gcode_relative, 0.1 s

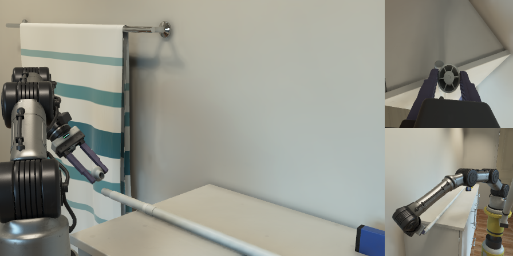R 383 362 53, 28 -69 -66, 90 -4 43, 32. Camera -327 -626 447, 72 66 -22, 68 -73 1

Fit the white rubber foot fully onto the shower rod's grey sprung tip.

G91 G1 X-0.9 Y1.3 Z-9.2 A0.0 B0.5 C0.3 S29.9
